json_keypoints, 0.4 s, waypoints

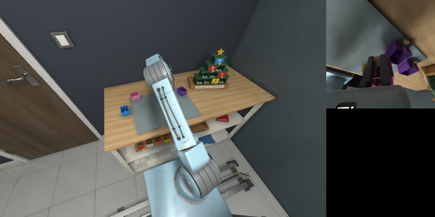R 677 -39 91, -12 -8 -99, 78 -62 -5, 14. Base. Camera 15 159 626, 63 -21 -75, -32 -95 0
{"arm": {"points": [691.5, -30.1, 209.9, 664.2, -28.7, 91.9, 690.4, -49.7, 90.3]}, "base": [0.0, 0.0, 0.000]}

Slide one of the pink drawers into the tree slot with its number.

{"arm": {"points": [677.8, -43.9, 214.0, 658.5, -51.6, 95.4, 675.0, -62.9, 95.1]}, "base": [0.0, 0.2, 0.000]}
